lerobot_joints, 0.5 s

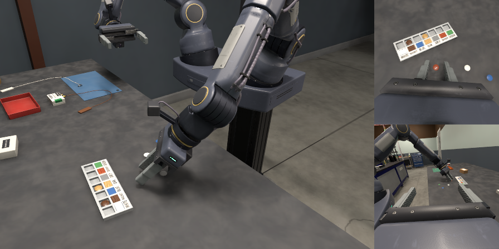R joints 28 27 1 120 69 76 28, 412 -141 186, 28 96 -7, 96 -28 0, 110. L joints 7 52 -14 76 48 39 79, 656 232 21, 44 -48 -76, -73 -68 0, 36. Torso joints 515. Camera 972 663 461, -62 -59 -51, -70 72 2
{"right_j1.pos": 27.9, "right_j2.pos": 27.0, "right_j3.pos": 0.7, "right_j4.pos": 120.0, "right_j5.pos": 69.0, "right_j6.pos": 75.5, "right_j7.pos": 27.6, "right_grip.pos": 100, "left_j1.pos": 7.2, "left_j2.pos": 52.2, "left_j3.pos": -14.2, "left_j4.pos": 75.6, "left_j5.pos": 48.3, "left_j6.pos": 38.8, "left_j7.pos": 79.4, "left_grip.pos": 33, "t1.pos": 515.3}

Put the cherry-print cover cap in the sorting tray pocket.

{"right_j1.pos": 27.9, "right_j2.pos": 27.0, "right_j3.pos": 0.7, "right_j4.pos": 119.9, "right_j5.pos": 69.0, "right_j6.pos": 75.5, "right_j7.pos": 27.6, "right_grip.pos": 100, "left_j1.pos": 7.6, "left_j2.pos": 52.8, "left_j3.pos": -13.9, "left_j4.pos": 75.2, "left_j5.pos": 48.6, "left_j6.pos": 38.5, "left_j7.pos": 79.0, "left_grip.pos": 33, "t1.pos": 515.3}
